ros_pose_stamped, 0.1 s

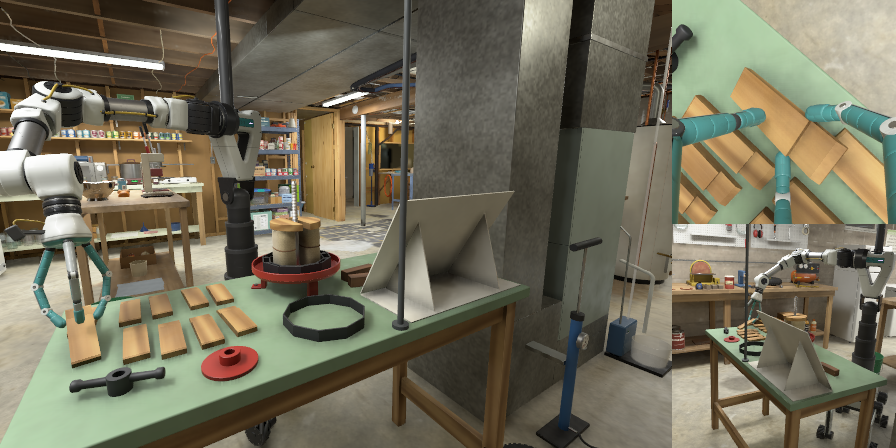R 328 -762 58, 32 -13 -94, -87 34 -35, 44, tips 0 -26 200, 26 14 200, -26 14 200. Base. Camera 1053 -1045 342, -47 86 -18, 88 48 -1
pose: {position: {x: 0.3276, y: -0.7624, z: 0.0584}, orientation: {x: -0.555, y: 0.813, z: -0.146, w: 0.098}}
gripper: {position: 0.0444}
thumb: {thumb_x: 0.0000, thumb_y: -0.0263, thumb_z: 0.1996}
index: {index_x: 0.0262, index_y: 0.0144, index_z: 0.2000}
middle: {middle_x: -0.0262, middle_y: 0.0137, middle_z: 0.2001}
base: {forward: 0.0000, left: 0.0000, turn_left: 0.000}

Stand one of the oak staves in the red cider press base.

pose: {position: {x: 0.3217, y: -0.7571, z: 0.0997}, orientation: {x: -0.556, y: 0.813, z: -0.143, w: 0.098}}
gripper: {position: 0.0415}
thumb: {thumb_x: 0.0000, thumb_y: -0.0271, thumb_z: 0.1999}
index: {index_x: 0.0222, index_y: 0.0134, index_z: 0.1999}
middle: {middle_x: -0.0233, middle_y: 0.0151, middle_z: 0.2002}
base: {forward: 0.0000, left: -0.0001, turn_left: 0.000}
